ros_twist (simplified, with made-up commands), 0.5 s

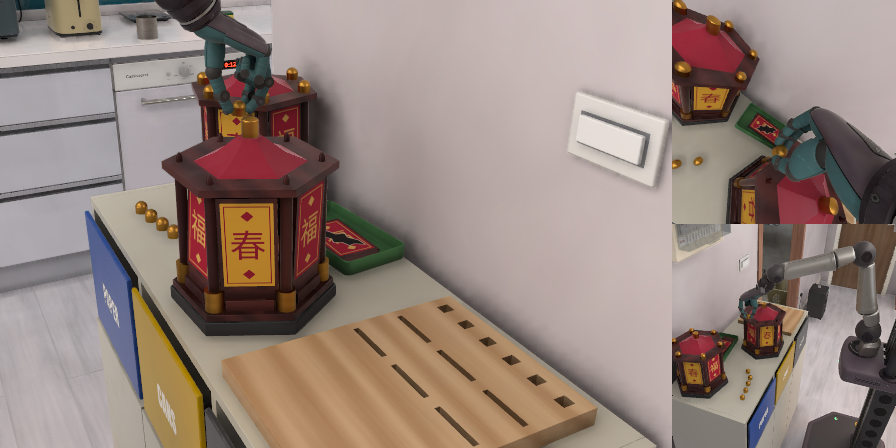R 591 135 1149, 0 0 -100, 100 3 0, 13, tips 16 32 124, 24 60 125, 6 60 126, -10 42 56, -22 42 51. Base. Camera 155 -830 1450, 48 77 -42, 85 -52 2

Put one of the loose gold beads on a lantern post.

twist: {linear: {x: 0.055, y: -0.079, z: -0.025}, angular: {x: 0.00, y: -0.01, z: 0.02}}
gripper: {position: 0.000}
thumb: {thumb_x: 0.000, thumb_y: 0.000, thumb_z: 0.000}
index: {index_x: 0.000, index_y: 0.000, index_z: 0.000}
middle: {middle_x: 0.000, middle_y: 0.000, middle_z: 0.000}
ring: {ring_x: 0.000, ring_y: 0.000, ring_z: 0.000}
little: {little_x: 0.000, little_y: 0.000, little_z: 0.000}
cmd_vel: {linear: {x: 0.000, y: 0.000}, angular: {z: 0.000}}
